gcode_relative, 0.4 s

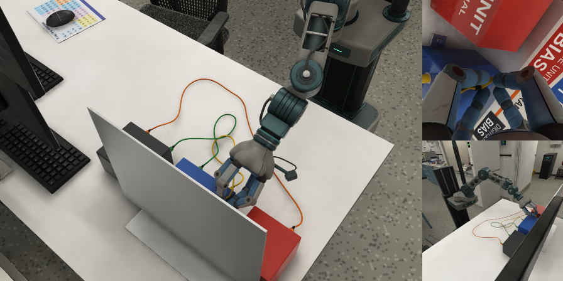R 877 222 118, 83 1 -56, 54 -22 81, 15, tips 0 -20 156, 14 0 155, 0 15 155, -19 0 156. Camera 1213 536 994, -41 -42 -81, -68 73 -4

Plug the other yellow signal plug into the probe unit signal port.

G91 G1 X-1.4 Y-1.7 Z-2.5 A0.0 B0.0 C0.0 S26.6
M100 (thumb) 0.0 -2.2 0.7
M100 (index) 3.5 0.0 1.1
M100 (middle) 0.0 2.8 1.0
M100 (ring) -3.5 0.0 1.1
